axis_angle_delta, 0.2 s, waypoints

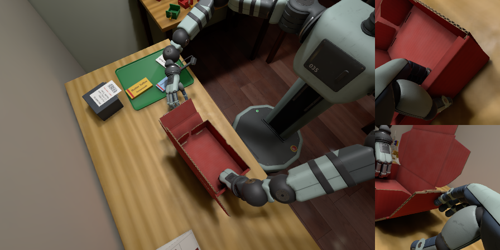R 540 -261 81, -2 67 -74, 79 46 40, 61, tips 13 3 105, 17 77 106, 4 76 106, -10 76 102. L 574 96 25, 4 25 -97, -3 97 25, 4, tips 13 -31 103, 19 -47 103, 4 -48 102, -10 -47 101. Base. Camera 731 77 759, -20 -33 -92, -82 57 -3

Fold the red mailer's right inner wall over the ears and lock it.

right position: 0.5 1.4 0.7; rotation: 0.17 -0.66 0.73 8.8; gripper: 6.1; thumb: 0.0 0.0 0.0; index: 0.1 0.0 0.0; middle: 0.0 0.0 0.0; ring: 0.0 0.0 0.0
left position: -0.1 0.5 -1.0; rotation: 0.82 0.47 0.33 1.0; gripper: 0.0; thumb: 0.5 -3.5 -2.1; index: -0.2 1.6 -0.7; middle: 0.0 0.7 -0.2; ring: 0.0 0.3 -0.1
base: 0.0 0.0 0.0
